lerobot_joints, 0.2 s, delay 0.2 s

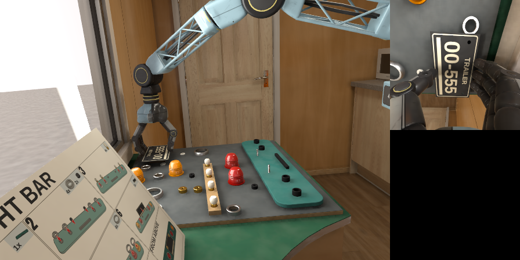R joints -1 65 -15 57 17 59 -28, 945 -87 57, 2 1 -100, 97 24 2, 81, tips 0 -54 176, 30 51 178, 0 50 178, -30 50 178. Torso joints 591. Base. Camera 550 847 381, 24 -94 -26, -97 -22 -9
{"j1.pos": -1.1, "j2.pos": 65.4, "j3.pos": -15.3, "j4.pos": 57.1, "j5.pos": 17.2, "j6.pos": 58.5, "j7.pos": -28.0, "grip.pos": 53, "thumb_x.pos": 0.0, "thumb_y.pos": -53.5, "thumb_z.pos": 175.7, "index_x.pos": 30.3, "index_y.pos": 50.5, "index_z.pos": 177.9, "middle_x.pos": 0.0, "middle_y.pos": 50.5, "middle_z.pos": 177.9, "ring_x.pos": -30.3, "ring_y.pos": 50.5, "ring_z.pos": 177.9, "t1.pos": 591.3, "forward.pos": 0.0, "left.pos": 0.0, "turn_left.pos": 0.0}

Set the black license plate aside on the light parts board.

{"j1.pos": -1.1, "j2.pos": 65.5, "j3.pos": -15.3, "j4.pos": 57.1, "j5.pos": 17.2, "j6.pos": 58.2, "j7.pos": -28.0, "grip.pos": 48, "thumb_x.pos": 0.0, "thumb_y.pos": -48.4, "thumb_z.pos": 175.7, "index_x.pos": 30.3, "index_y.pos": 45.5, "index_z.pos": 177.9, "middle_x.pos": 0.0, "middle_y.pos": 45.5, "middle_z.pos": 177.9, "ring_x.pos": -30.3, "ring_y.pos": 45.5, "ring_z.pos": 177.9, "t1.pos": 591.3, "forward.pos": 0.1, "left.pos": 0.0, "turn_left.pos": 0.0}
